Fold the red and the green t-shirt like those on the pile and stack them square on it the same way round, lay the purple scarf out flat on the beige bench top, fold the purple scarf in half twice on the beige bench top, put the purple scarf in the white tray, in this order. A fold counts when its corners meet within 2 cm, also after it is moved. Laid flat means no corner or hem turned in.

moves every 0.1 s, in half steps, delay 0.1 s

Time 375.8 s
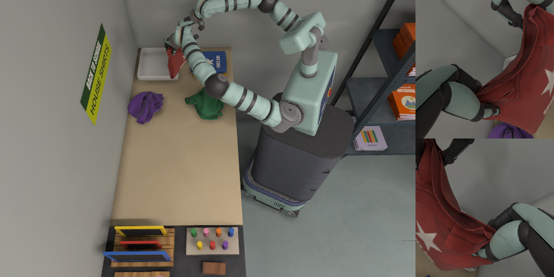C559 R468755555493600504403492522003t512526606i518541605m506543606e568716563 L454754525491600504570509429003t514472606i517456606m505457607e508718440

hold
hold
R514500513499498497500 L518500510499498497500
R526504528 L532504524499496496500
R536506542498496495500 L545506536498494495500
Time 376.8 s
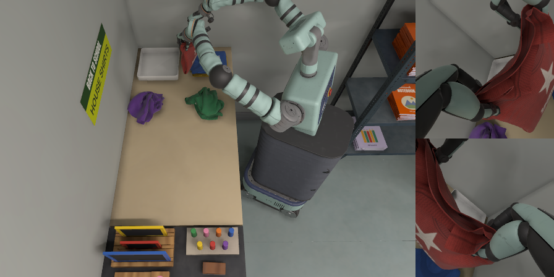C559 R481759570500600501401500517003t512526606i518541605m506542606e577717576 L470758537499600501576502435003t514472606i517456606m505457607e511716449

R544512538498494493500e528506529 L559514533499494491500e520494541
R547514537498496493500 L559514533499492491500e523494537
R547512535499496491500 L559512531498492493500
R546514533499496489500 L558514528498494493500
R545514530499494491500 L559514526499494491500
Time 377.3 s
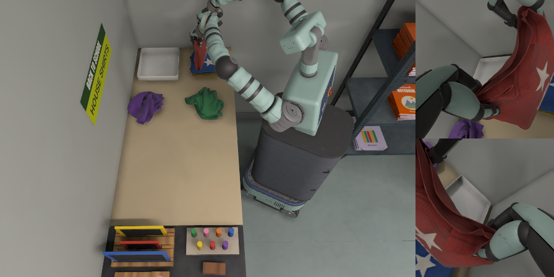C559 R494763580507600500401507512003t512526606i518541605m506542606e587718585 L486763547507600500580495440003t514472606i517456606m505457607e517714459

R545516528499494491500 L559516524499494489500
R546516526499496491500 L559516524499494491500
R546516526501496492500 L560516523501494492500
R549516525501496492500 L562516521501494492500
R547518522499494489500 L562518521499494491500
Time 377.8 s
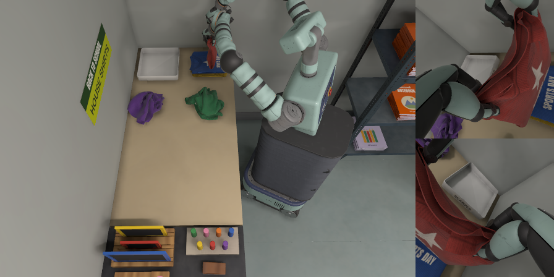C559 R506769589514599500401514508003t512526606i518541605m506542606e596721592 L502768555515599500583487445003t514472606i517456606m505457607e522714467

R548518521499494489500 L563520519499494491500
R546518520499496491500 L559518518501494492500
R535514514500496494500 L547512512500494494500
R525508506500498494500 L533508507499496496500
R513502500 L516504501
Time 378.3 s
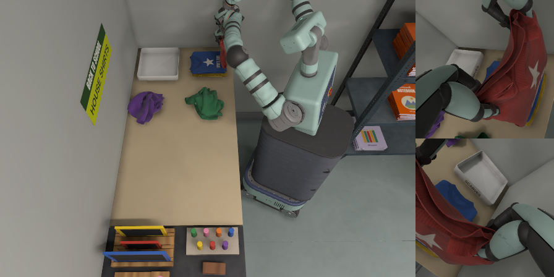C559 R518774595522598500403522503003t512526606i518541605m506542606e605724597 L519774561522598500585481450003t514472606i517456606m505457607e529715474

hold
R501496496
L501496496
hold
hold
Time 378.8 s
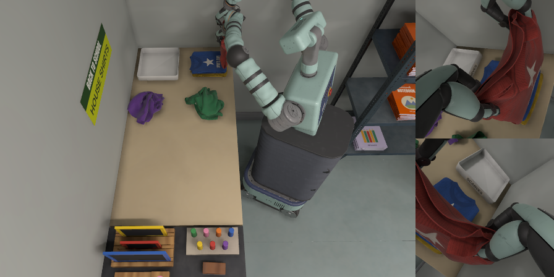C559 R519774595523597500403523503003t512526606i518541605m506542606e605724597 L519774561522597500585481450003t514472606i517456606m505457607e529715474

R499494496
hold
hold
hold
hold
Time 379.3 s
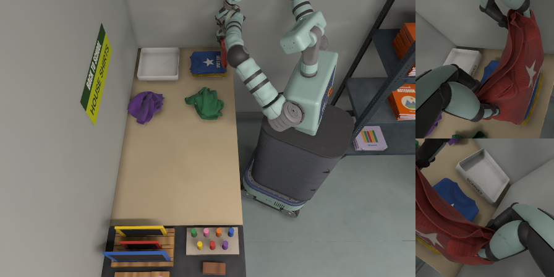C559 R518774595523597500403523503003t512526606i518541605m506542606e605724597 L519774561522597500585481450003t514472606i517456606m505457607e529715474

hold
hold
hold
hold
hold
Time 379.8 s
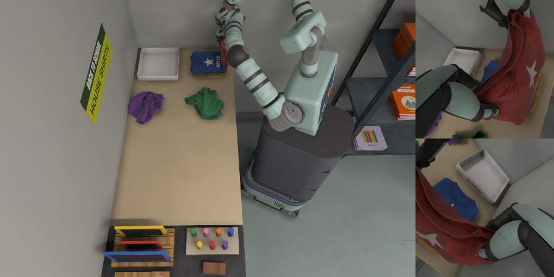C559 R518774595523597500403523503003t512526606i518541605m506542606e605724597 L519774561522597500585481450003t514472606i517456606m505457607e529715474

hold
hold
hold
hold
R503512499 L503512499
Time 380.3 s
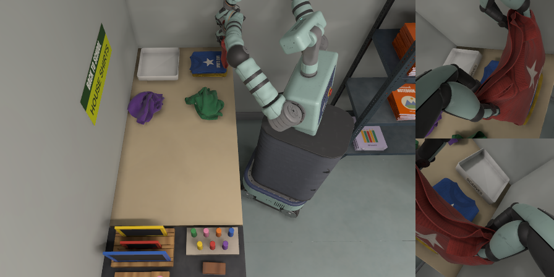C559 R518774595523597500403523503003t512526606i518541605m506542606e605724597 L519774561522597500585481450003t514472606i517456606m505457607e529715474

R503526503e497508503 L502526501e502514511
R504534506e495510502 L501532503
R501534504 L499532502
R484526499 L484526499501500498500
R465516497 L465518497
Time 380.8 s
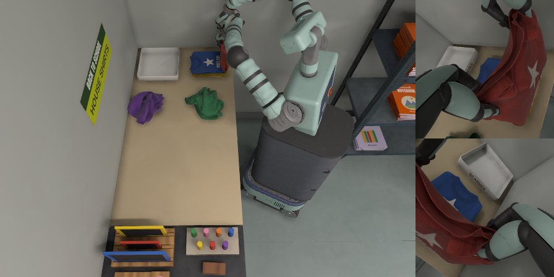C559 R518783597523597500403523503003t512526606i518541605m506542606e605726598 L518782562523597500585480450003t514472606i517456606m505457607e529718476

R455514495501498498500 L455514495501500496500
R453514495 L453516495
R455516495501500498500 L455518495
R458518498 L459518497
R461520497 L463520498501500498500
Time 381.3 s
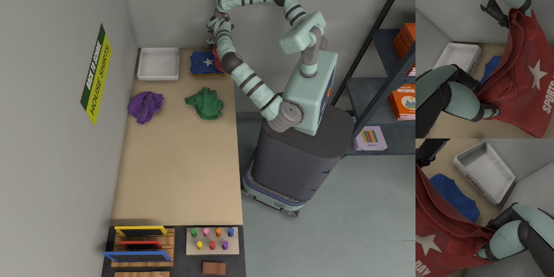C559 R506788596525597500403525503003t512526606i518541605m506542606e592730594 L506788562525597500584478450003t514472606i517456606m505457607e524725476

R463522496501500498500 L463522498
R465526497 L463524496
R465526497 L466528495
R467528497503500499500 L468530495501500498500
R470530496 L468530495
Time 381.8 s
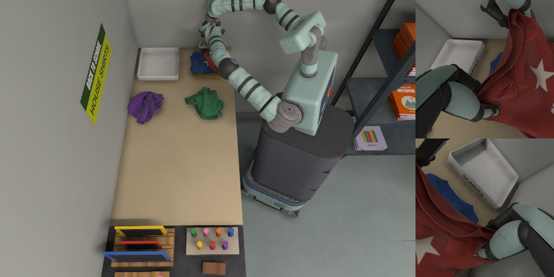C559 R495796596526597500404526503003t512526606i518541605m506542606e580737589 L495796562526597500584477450003t514472606i517456606m505457607e521735477

R472534497 L472534497
R473534497500500500500 L474536495
R476536496 L476534496500498500500
R479536495 L480536495
R482536496 L482538496
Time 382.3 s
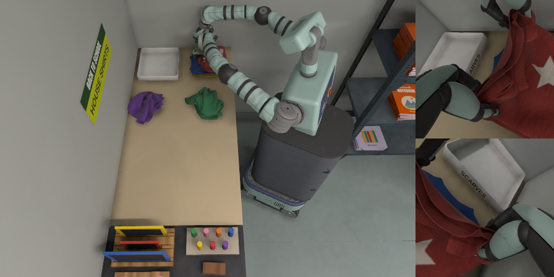C559 R487806596527596500404527503003t512526606i518541605m506542606e569747581 L487806562528596500584476451003t514472606i517456606m505457607e521746480

R486538497 L483538494502500501500
R491530497 L489530494
R496520494 L496520494
R504510493 L500508494
hold
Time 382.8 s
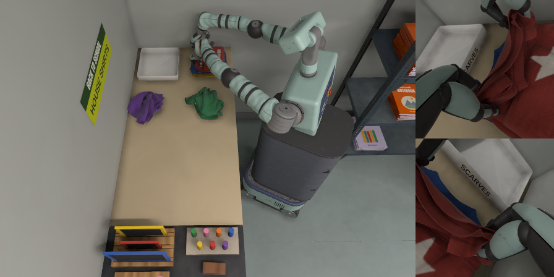C559 R483815597527596500404527502003t512525606i518541605m506542606e560758569 L483815562528596501584476451003t514472606i517456606m505457607e525756484

hold
hold
hold
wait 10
Rt503530488i498486493m498490495 Lt502473488i499517492m500510494
Rt502516495i499499499m498501498 Lt500486495i500504498m499499498
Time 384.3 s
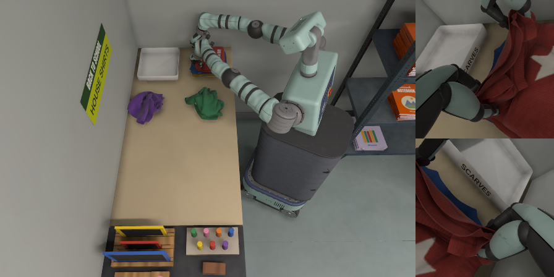C559 R483815597527596500404527503003t512526606i518541605m506542606e560759569 L483815562527596501584476451003t514472606i517456606m505457607e525757484

Rt501495499i500517501m499514500 Lt499506499i501486501m498484500
Rt501486499i500523500m500522499 Lt499516499i500477500m497477499
Rt501482499i500521499m500520499 Lt499519499i500480499m498479499
Rt500485499i500516499m500515499 Li500485498
Rt500494499i500507499m500507499 L504496493t500506500i500494499m500495500
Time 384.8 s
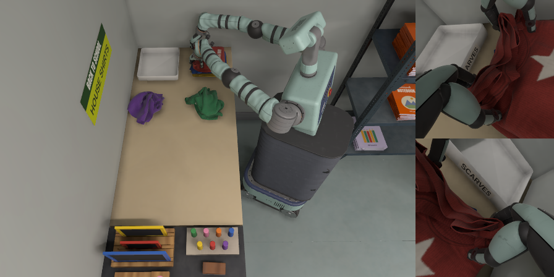C559 R483816597527596500404527503032t513516605i518561606m503561606e560759569 L483815562528596501584476451033t513483605i518438606m504437606e525757484

Rt500499500i500502500 Lt500501500i500498500m500499500
hold
Li500501500
Rt500501500
hold
R506496494 L504496493499500502500
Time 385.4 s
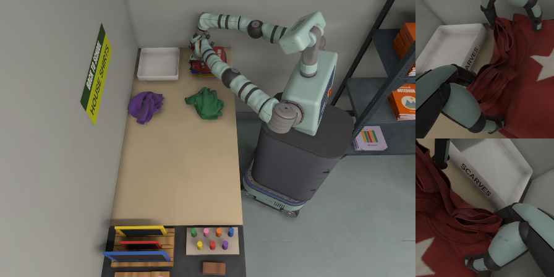C559 R483815597527596500404527503044t513511604i518568605m503568605e561759569 L483815563527596501584476451044t513489604i518433605m503432606e525757485

R500496494500500506500 L499496496500502506500
R494498494501500511500 L494498498501502511500
R493498496501498515500 L492500499501502515500
R493496496500498519500 L490498499500502519500
R493496496499500521500 L492496497499502521500
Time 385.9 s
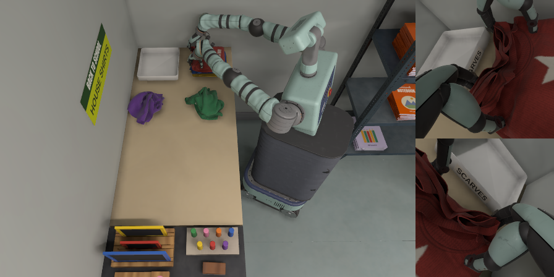C559 R480816597518598501402518502044t513511604i518568605m503568605e562758572 L480816564518598500585484449044t513489604i518433605m503432606e527758486

R496494494499500521500e518490527 L496496494500502519500
R496494494500500519500 L494494492502502520500
R496492494500500519500 L496492494502502520500e496480499
R498492495500500519500 L496492494500502519500
R496492499499500521500 L497492497500502519500
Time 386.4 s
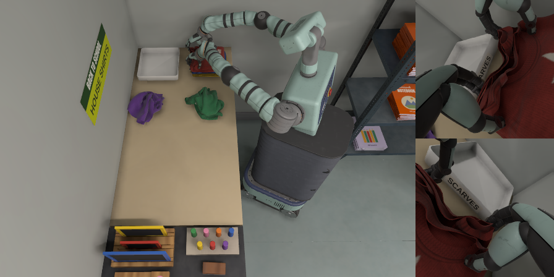C559 R476815596500600500400500502044t513511604i518568605m503568605e569754581 L477816564500600500585500448044t513489604i518433605m503432606e525753484

R494492498499500521500 L494492498500502519500
R493492496500500519500 L492494497500502519500
R491492495502500520500 L491494495499502521500e502512501
R491494495502500520500 L491494497499502521500e501518498
R491494497500500519500 L491494497500502519500e501518503
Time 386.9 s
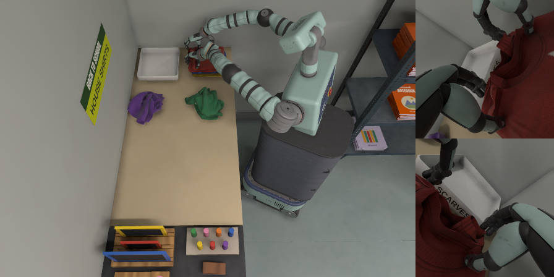C559 R473814596481598500402481502044t513511604i518568605m503568605e574754586 L474814564481598499583516446044t513489604i518433605m503432606e525750484

R491494497500500519500 L491496497500502519500
R489492496500500519500 L488494498500502519500
R489492496500500519500 L488494498500502519500e503522503
R489492496500500519500 L486494497500502519500e501526503
R485492493500500519500 L484494497500502519500e503526503
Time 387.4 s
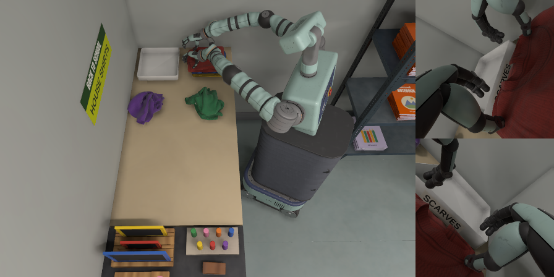C559 R469813597464593500407464502044t513511604i518568605m503568605e576758588 L470814565464593499578530444044t513489604i518433605m503432606e526752485

R484490492500500519500 L484494497500502519500e507526504
R485492495501500517500 L484494497501502515500e507526504
R491492497500500513500 L489492496501502511500
R496494494499500508500 L495494496499502508500
hold
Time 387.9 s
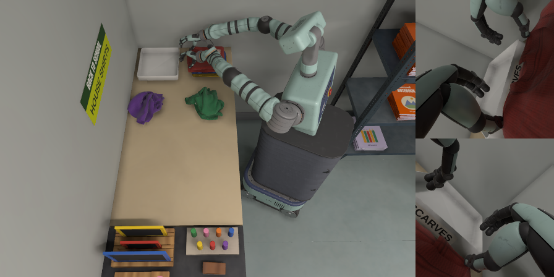C559 R464812597451587499413451502044t513511604i518568605m503568605e576766587 L465813565451587500572540443044t513489604i518433605m503432606e526756485

R503496492502500501500 L502496494
hold
hold
R504494495
hold
